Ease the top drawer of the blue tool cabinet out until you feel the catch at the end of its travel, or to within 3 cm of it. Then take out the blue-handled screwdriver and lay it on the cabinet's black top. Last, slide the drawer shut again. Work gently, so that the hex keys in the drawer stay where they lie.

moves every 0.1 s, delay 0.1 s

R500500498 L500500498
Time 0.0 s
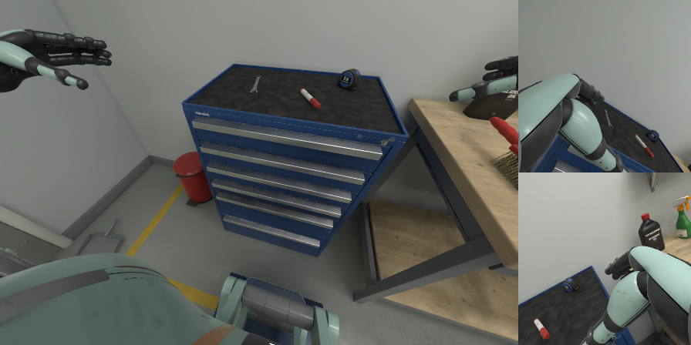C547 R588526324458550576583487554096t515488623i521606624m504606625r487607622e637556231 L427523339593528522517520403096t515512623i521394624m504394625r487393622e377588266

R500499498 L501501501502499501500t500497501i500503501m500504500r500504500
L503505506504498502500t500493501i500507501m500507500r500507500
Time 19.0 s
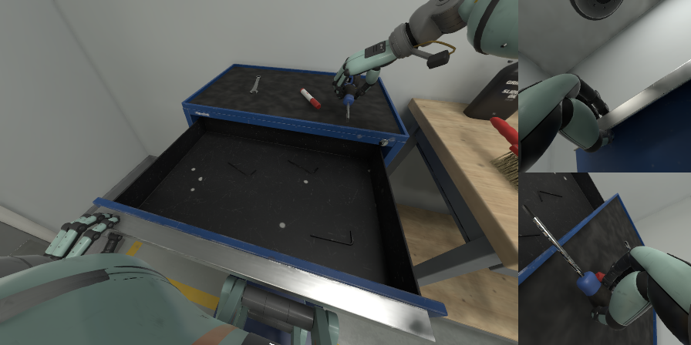C547 R570553381513592538406499534024t517527624i521566625m504566625r488564622e602501274 L430579291530498595500600502012t514464623i522438625m503437624r487437621e428578172

R533504529500520499500
R527511522500517499500
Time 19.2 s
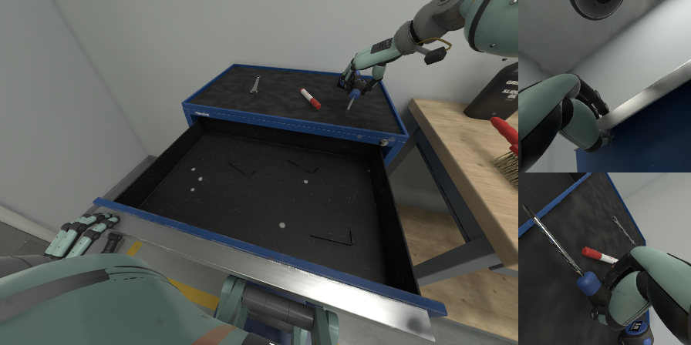C547 R579553388519592535412500548024t517527624i521566625m504566625r488564622e599502277 L430579291530499595500600501012t514464623i522438625m503437624r487437621e428578172

R519516515501513499500
R511517508501508499500
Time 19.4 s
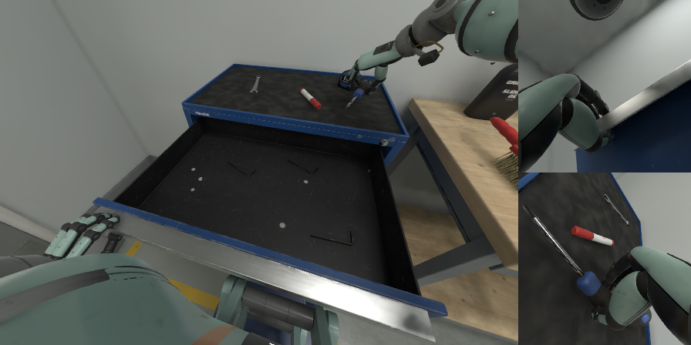C547 R585556393523592532419500558024t517527624i521566625m504566625r488564622e596505281 L430579291530498595500600502012t514464623i522438625m503437624r487437621e428578172

R505513503501504499500
R501507499501502500500
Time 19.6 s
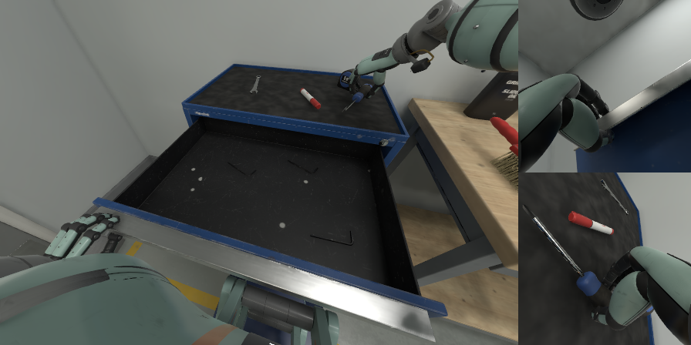C547 R587560395525592531422500562024t517527624i521566625m504566625r488564622e594508283 L430579291530499595500600501012t514464623i522438625m503437624r487437621e428578172

hold
Rt500542480i499475490
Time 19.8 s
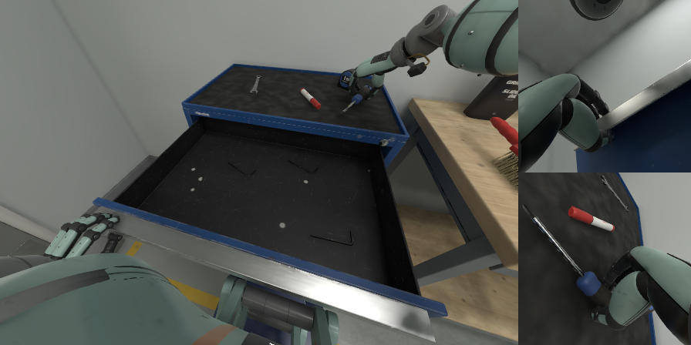C547 R587561395525591531422500563024t517527624i521566625m504566625r488564622e594509283 L430579291530498595500600502012t514464623i522438625m503437624r487437621e428578172

R499498495500500499500
Lt506466483i498525488
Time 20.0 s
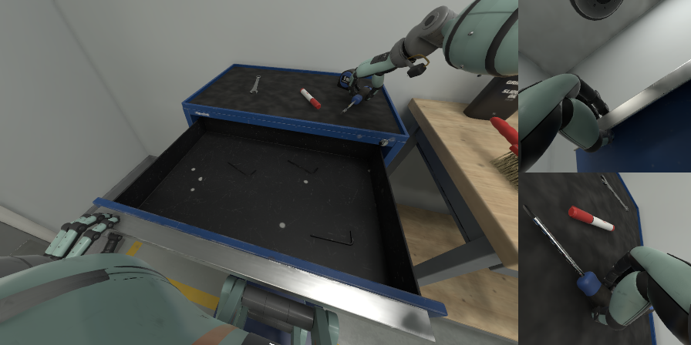C547 R587561395525591532422500563024t516527624i519566625m504566625r488563622e594509283 L430579291530498595500600502012t514464623i522438625m503437624r487437621e428578172

hold
R498500496500500500500
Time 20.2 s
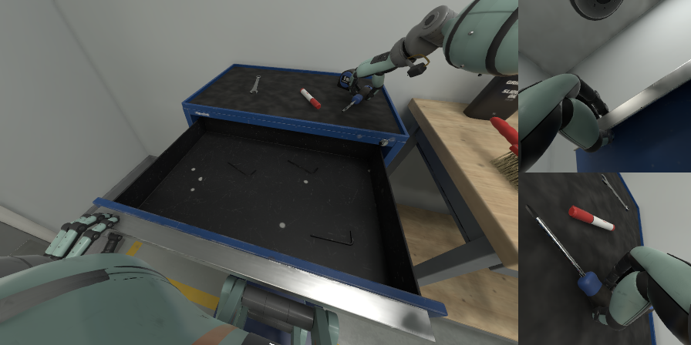C547 R587561395526591531422500563024t516527624i518566625m504566625r488563622e594509283 L430579291530498595500600502012t514464623i520438625m503437624r487437621e428578172

R498502496 Li500526487
R499504496
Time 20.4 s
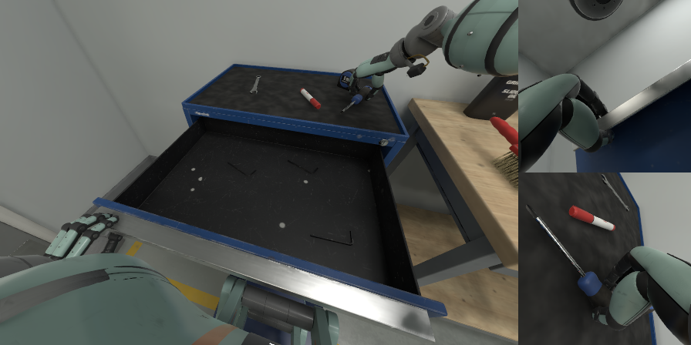C547 R587561395526591531422500563024t516527624i518566625m504566625r488563622e594509283 L430579291530498595500600502012t514464623i519438624m503437624r487437621e428578172

R499505496
R499505496
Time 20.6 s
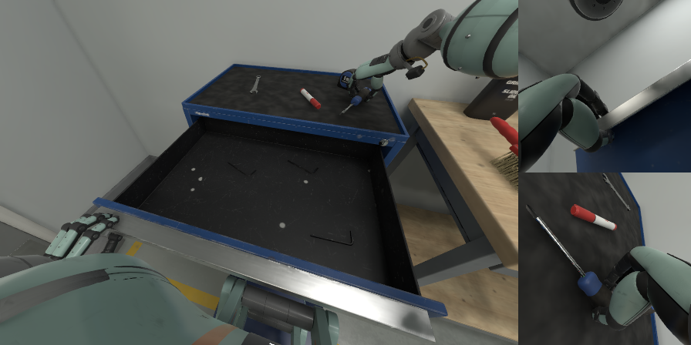C547 R587563395526591531422500563024t516527624i518566625m504566625r488563622e594509283 L430579291530498595500600502012t514464623i521438624m503437624r487437621e428578172

R499504496
R499503496
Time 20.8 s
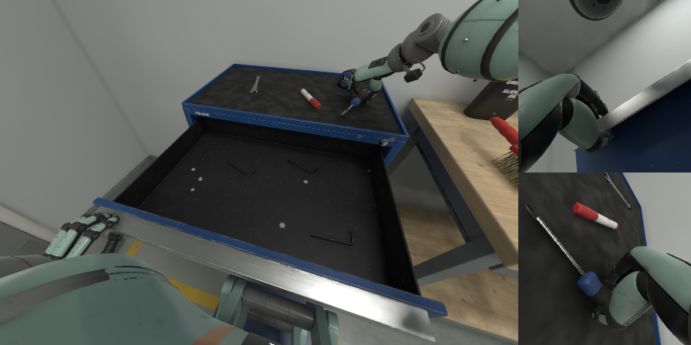C547 R587564395526591531422500563024t516527624i518566625m504566625r488563622e595510284 L430579291530498595500600502012t514464623i521438624m503437624r487437621e428578172

R499498495 L499499498500500500500
hold
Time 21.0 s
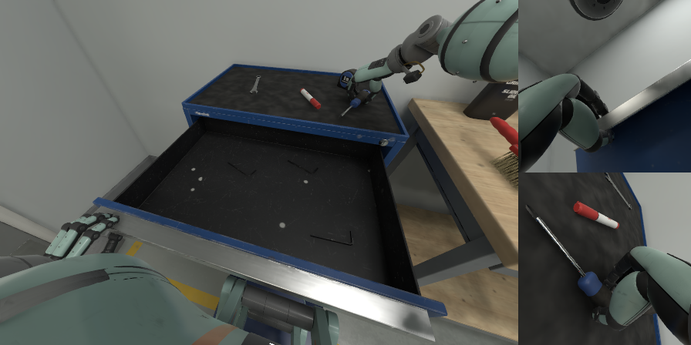C547 R587564396526591532422500563024t515527624i517566625m504566625r488563622e595510284 L430579291530498595500600502012t515464623i521438624m503437624r487437621e428578172

hold
Rt500542480r501493497
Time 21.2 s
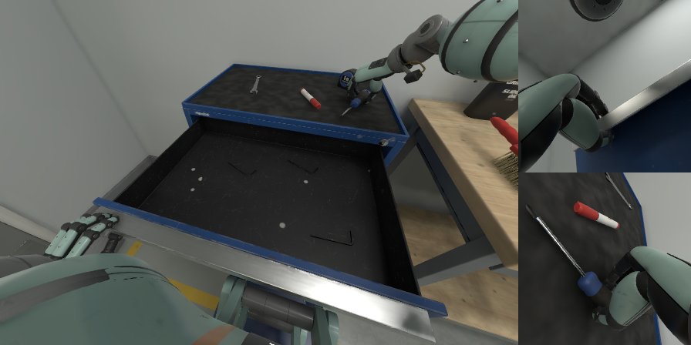C547 R587564395526591531422500563024t515527624i517566625m504566625r488563622e595510283 L430579291530497595500600503011t515464623i521439624m503438624r487438620e428578172

hold
hold
Rt500538484m501489496r500495498 L500500499
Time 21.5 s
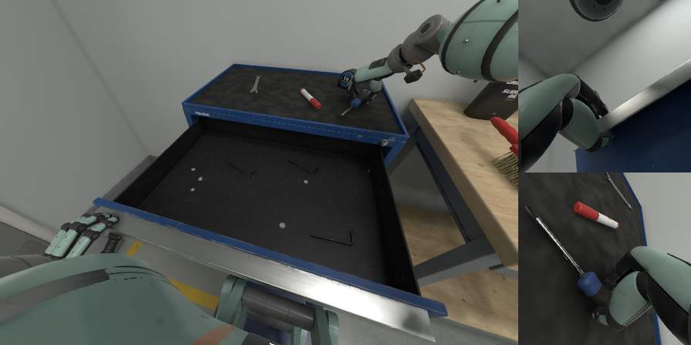C547 R587564395526591531422500563024t515527624i517566625m504566625r488563621e595510283 L430579291530497595500600503011t515464623i521439624m503438624r487438620e428578172

Rt499518495i502489497m501495499r500497499 L500500500e489504505
Rt501500500i500501500m500500501r501500500 L501500501e485502505
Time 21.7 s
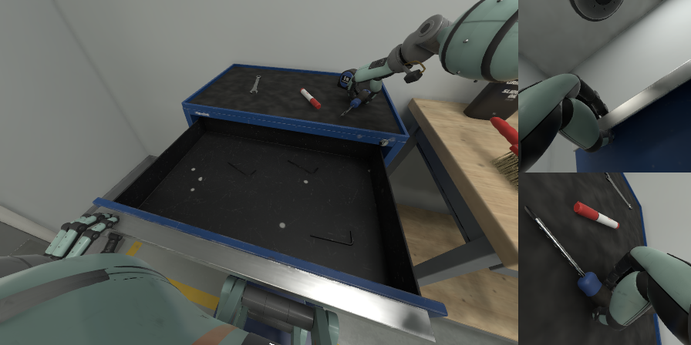C547 R587564395526591531422500563025t515526624i517566625m504566625r487563621e595510283 L430579291530497595500600503011t515464623i521439624m503438624r487438620e428578172

Rt500500499m500501500r501501500 L501500503e484503506
Ri499501500r500501500 L502500507i499524489r500504499e485507508
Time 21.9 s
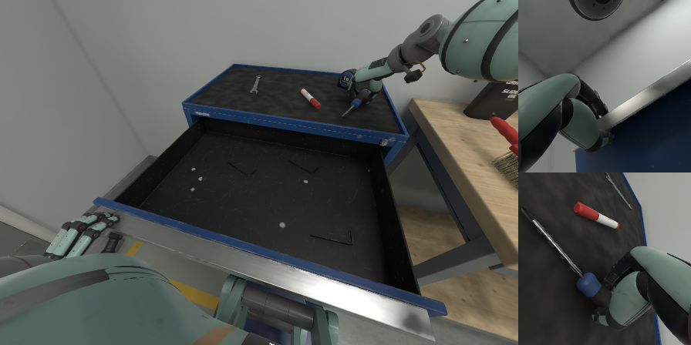C547 R587564395526591531422500563027t515525624i519566625m504567625r487564621e595510284 L430579292530497595500600503010t515464623i521439624m503439623r487438620e425578173

R499500497t499500500i499500500m500501500r500501500 L504500512e484512511
Rt499499500i499501500m500502500r500502500 L506500519e480517516
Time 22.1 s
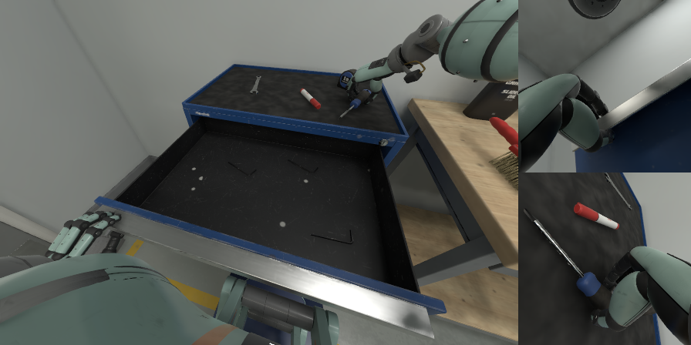C547 R587564395526591531422500563029t516524624i518568625m503568625r488564621e595510284 L430579293530497595500600503010t515464623i521439624m503439623r487439620e423578174

R499498497t500495500i500506500m500506500r500507500 L508500526e481525522
R499494496t500492500i501511500m500509500r500511500 L511500533
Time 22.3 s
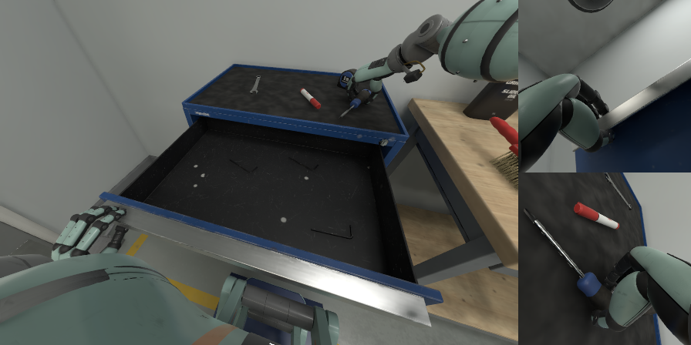C547 R587564395526591531422500563030t515523624i517568625m503568625r488565621e595510284 L431579297530497595500600503010t515464623i522439624m503439623r487438620e420580176

R498490496t500492500i503511500m500510500r500512500e492513509 L512500538
R498483494t500495500i503505500m500505500e494510507 L513500543
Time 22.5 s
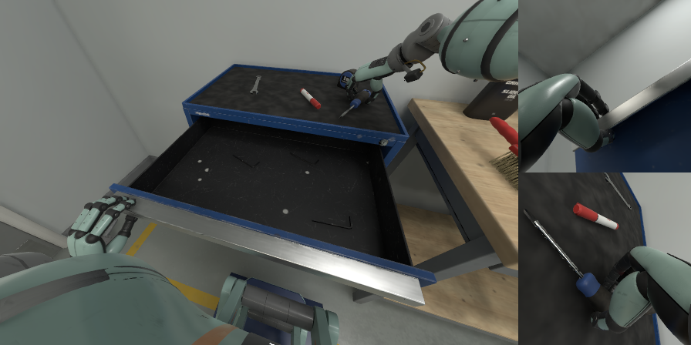C547 R587563395526591531422500563039t515519624i517574625m503573625r488571621e595510284 L433579303530496595500600504010t515464623i522439624m504439623r487438620e418586181

R498477490e494501504 L514500545
R497469483t500500501 L515500546
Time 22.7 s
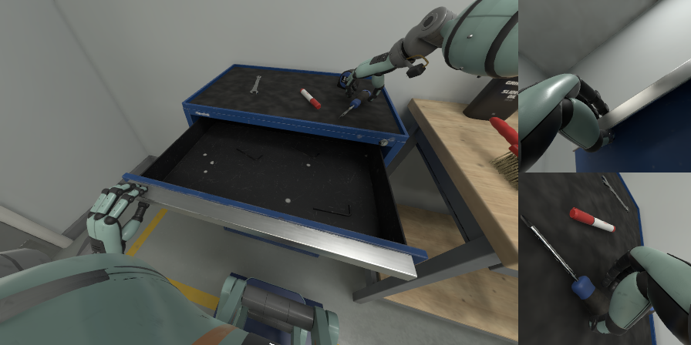C547 R587560395526591531422500563049t515515624i520579625m503579625r488578621e596509283 L436579312530496595500600504010t516464623i522440624m504439623r487439620e417594188

R496465477 L514500546t503466483r501505499
R496463470t500501500 L514500546
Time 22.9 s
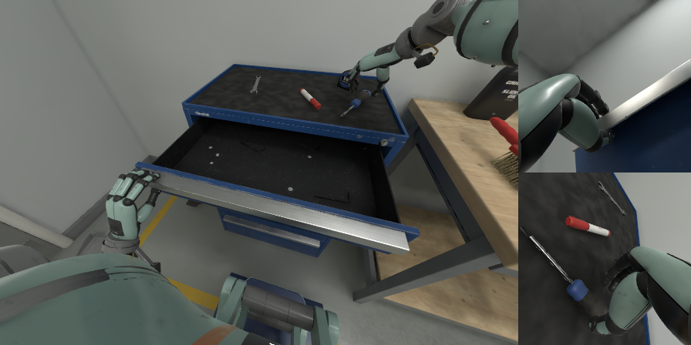C547 R586554392526591531422500563049t515514624i520579625m503578625r488579621e597505280 L439579322530496595500600504010t516464623i522440624m504439623r487438620e416602197

R496464465 L514500545
R496467466e510486482 L514500545
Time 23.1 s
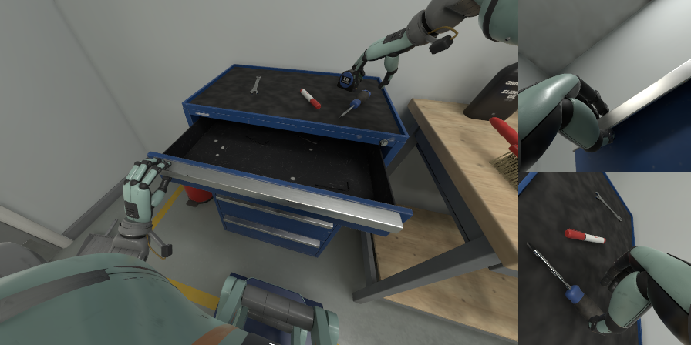C547 R585546387526591532422500563049t515515625i520579625m503578625r488579621e599498275 L443579332530496595500600504010t515464623i522440624m504439623r487439620e416609207

R496472470e508493487 L514500546
R497481478e504498495 L514500546
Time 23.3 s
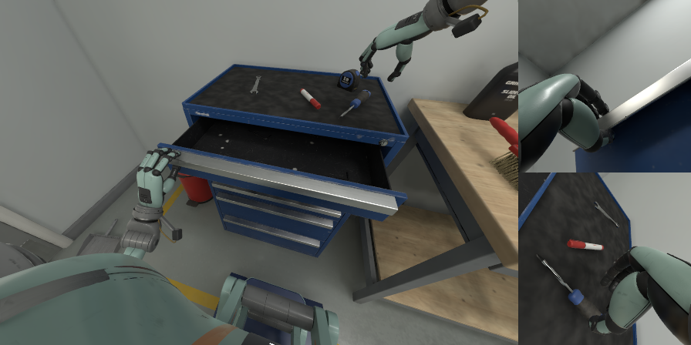C547 R584539380525591532422500563048t515516624i520579625m503578625r488579621e603492268 L446579342530496595500600504010t515464623i522440624m504439623r487439620e417614217

R498488486e500502501 L514500546
R499495493 L514499544
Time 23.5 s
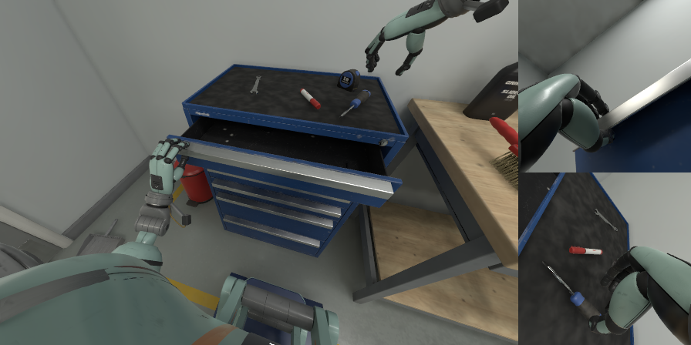C547 R584534375525591532422500563048t515516624i520579625m503578625r488579621e605490264 L449579352530496595500600504010t515464623i522440624m504439623r487439620e418618228

L513499542
R500499498 L512499538
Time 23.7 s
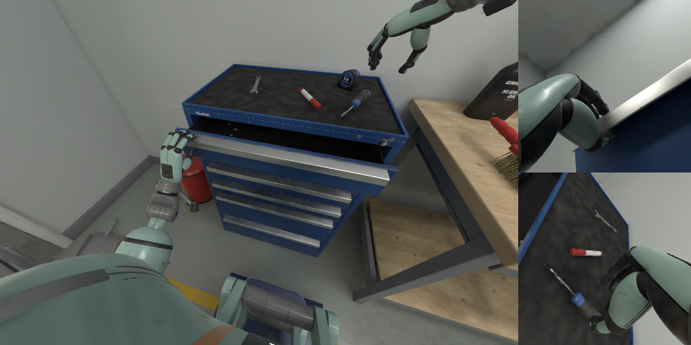C547 R583533373525591532422500563048t515516624i520579625m503578625r488579621e605489262 L452579362530496595500600504010t515464623i522440624m504439623r487439620e420621238

L510499532
L508499525
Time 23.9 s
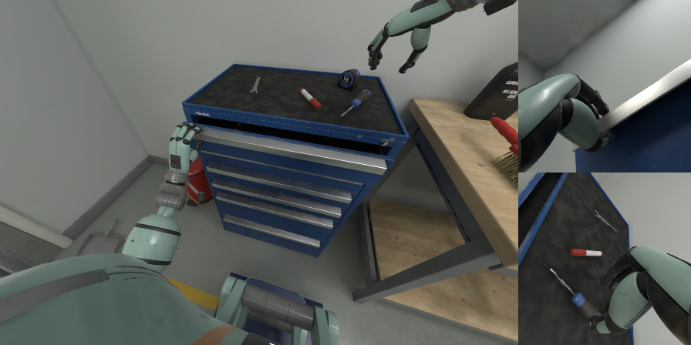C547 R583533373525592531422500563048t515516624i520579625m503578625r488579621e605489262 L455579370530496595500600504010t515464623i522440624m504439623r487439620e422622247

L506499519
L504499513
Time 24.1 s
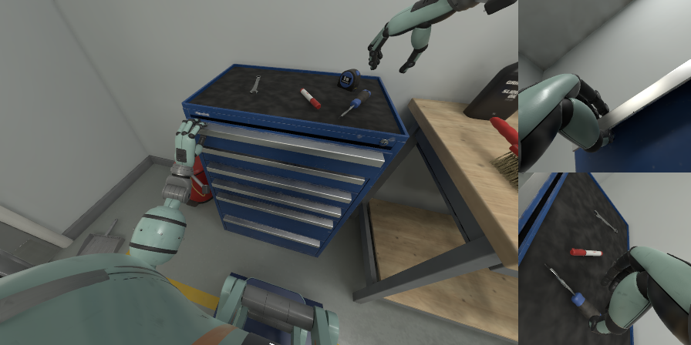C547 R583533373525592531422500563048t515516624i520579625m503578625r488579621e605489262 L457579376530497595500600504010t515464623i522440624m504439623r487439621e424622253

L502499507
L501499503m501509497r501506498
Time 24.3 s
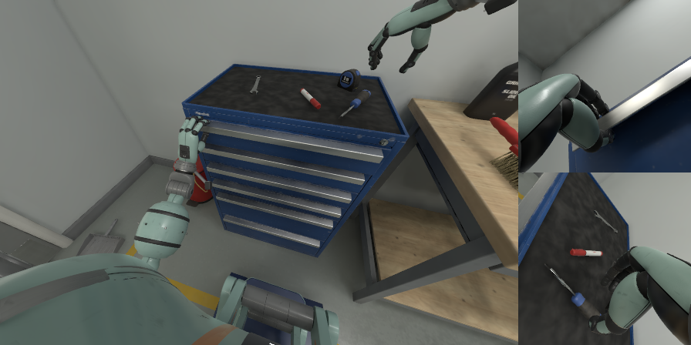C547 R583533373525592531422500563048t515516624i520579625m503578625r488579621e605489262 L458579379530497595500600503010t515464623i522440624m504439623r487439621e425622256

L500499500
hold
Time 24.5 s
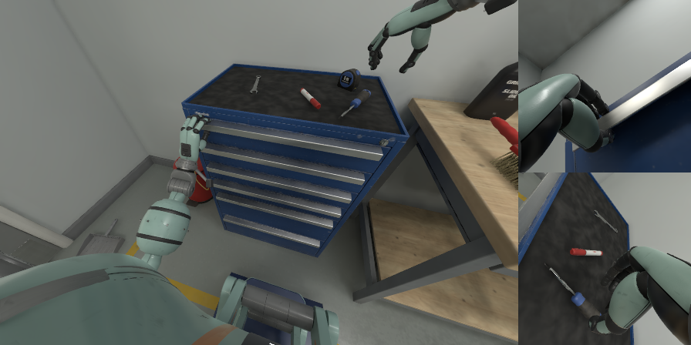C547 R583533373525592531422500563048t515516624i520579625m503578625r488579621e605489262 L458579381530497595500600503010t515464623i522440624m504439623r487439621e425622258

L500499498
hold
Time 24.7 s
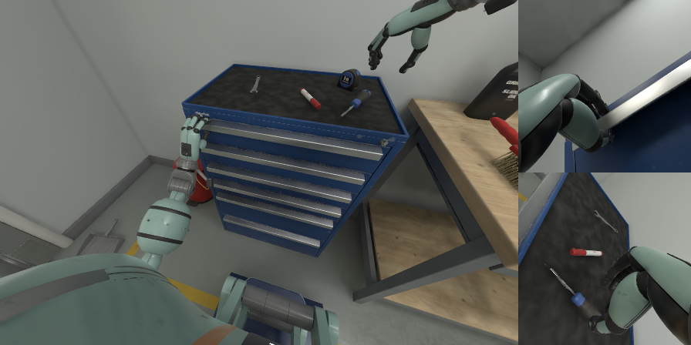C547 R583533373525592531422500563048t515516624i520579625m503578625r488579621e605489262 L458579381530497595500600503010t515464623i522440624m504439623r488439621e425622258

hold
Lt501482493i498512495m500505498r500503499
L499499497t500499500i500501500m500501500r500501500
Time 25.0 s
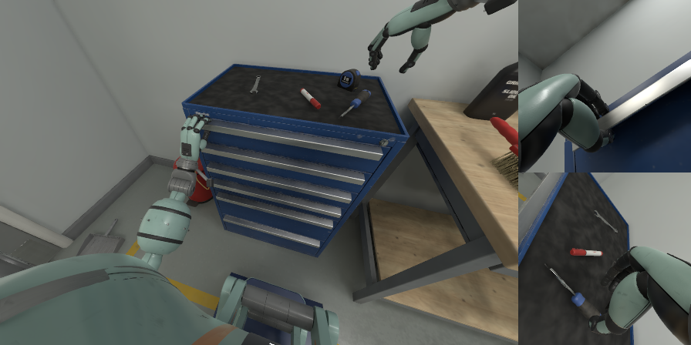C547 R583533373525592531422500563048t515516624i520579625m503578625r488579621e605489262 L458579381530497595500600503010t515464623i522440624m504439623r488439621e425622258

Lt500501500i500499500m500499500r500499500
L499500497
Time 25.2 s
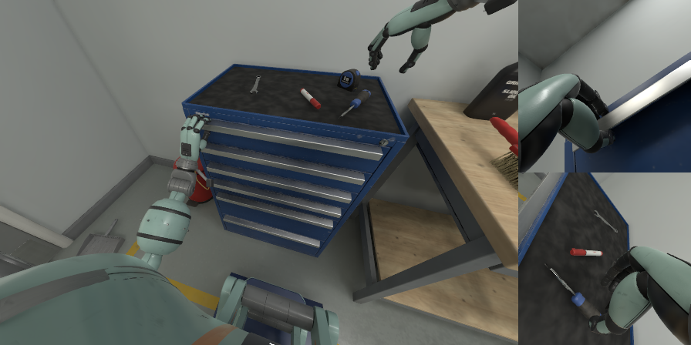C547 R583533373525592531422500563048t515516624i520579625m503578625r488579621e605489262 L458579381530497595500600503013t515467624i522439624m504438624r488438621e425622258

Lt500499499i500499500m500499500r500499500
Lm500499500r500499500
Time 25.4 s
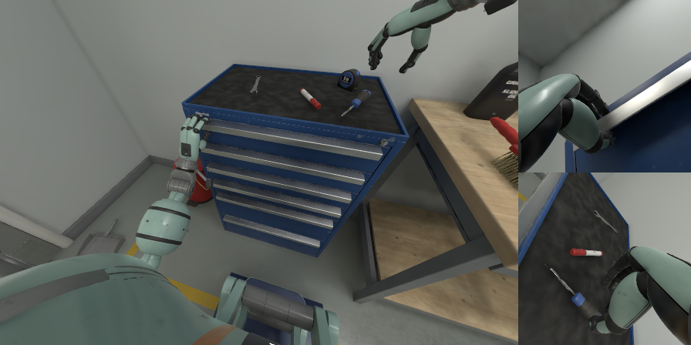C547 R583533373525592531422500563048t515516624i520579625m503578625r488579621e605489262 L458580381530498595500600502015t515467624i522437624m504437624r488437621e425622258

Lt500504500i501496500m500495500r500495500
L499499498t500512500i500489500m500489500r500491500
Lt500517501i499484501m500486501r500487500
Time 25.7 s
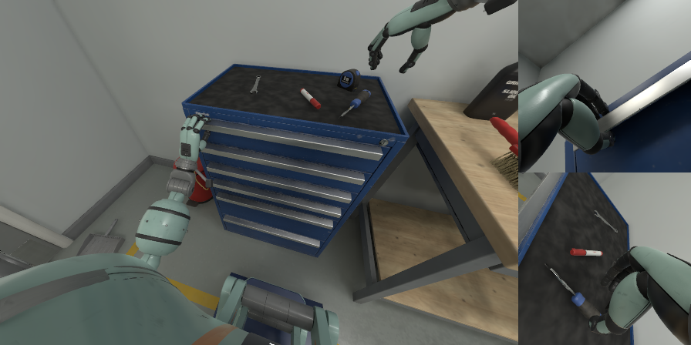C547 R583533373525592531422500563048t515516624i520579625m503578625r488579621e605489262 L458580381530499595500600502017t515468623i522436624m504435624r488435621e424622257

Lt500516501i499485501m500487501r500487500
L500499498
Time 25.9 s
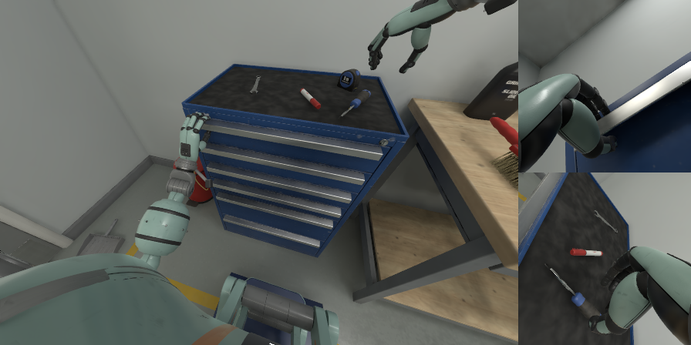C547 R583533373525592531422500563048t515516624i520579625m503578625r488579621e605489262 L458580381530499595500600501036t515477624i522427625m504427624r488428621e424622257

Lt500504500i500498500m500497500
hold
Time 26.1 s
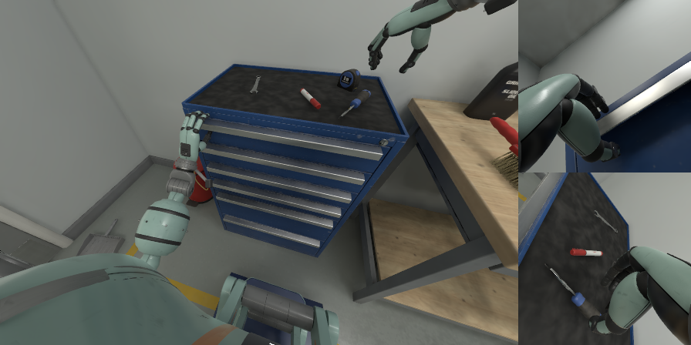C547 R583533373525592531422500563048t515516624i520579625m503578625r488579621e605489262 L458580381530499595500600501051t515486624i522419625m504420625r488421621e424622257

L499499498r500499501
L498499494
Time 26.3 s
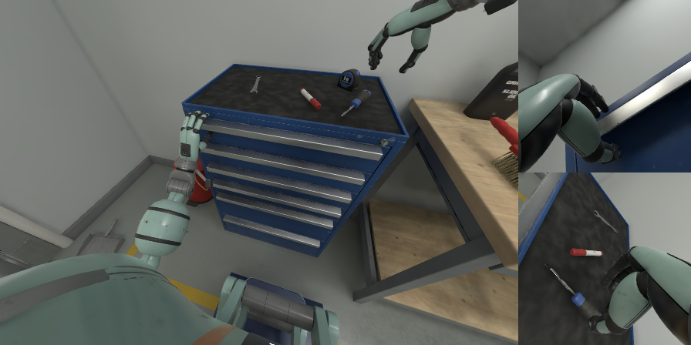C547 R583533373525592531422500563048t515516624i520579625m503578625r488579621e605489262 L458580380530499595500600501052t515486624i522419625m504419625r488420621e424622257

L497499489
L494499480
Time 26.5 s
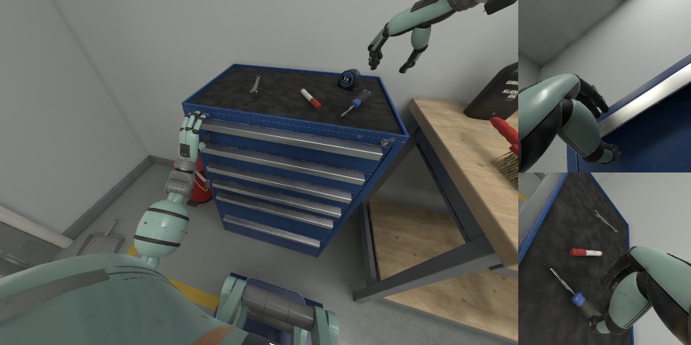C547 R583533373525592531422500563048t515516624i520579625m503578625r488579621e605489262 L458580379530499595500600501052t515486624i522419625m504419625r488419622e424622256

L491498471
L488497461
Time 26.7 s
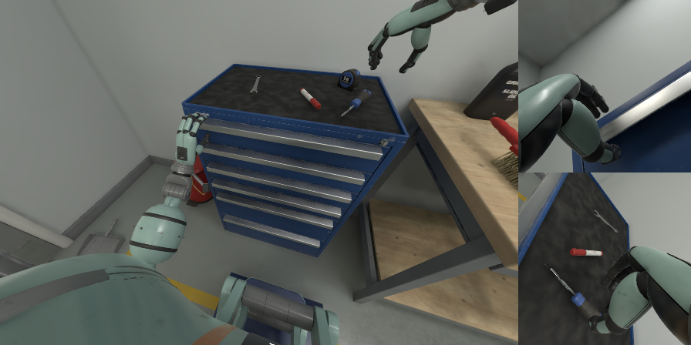C547 R583533373525592531422500563048t515516624i520579625m503578625r488579621e605489262 L456579374530499595500600501052t515487624i522419625m504419625r488419622e423622253

L487496455
L487495455
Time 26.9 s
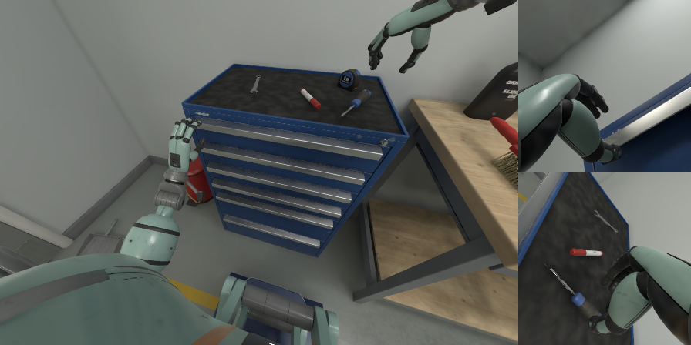C547 R583533373525592531422500563048t515516624i520579625m503578625r488579621e605489262 L453579366530499595500600501052t515487624i522419625m504419625r488419622e421621245

L488495460
L491496471
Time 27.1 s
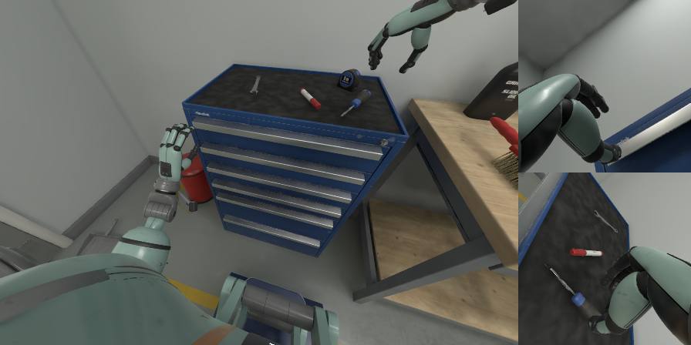C547 R583533373525592531422500563048t515516624i520579625m503578625r488579621e605489262 L451578357530499595500600501052t515487624i522419625m504419625r488419622e419620235

L494498481
L497498491
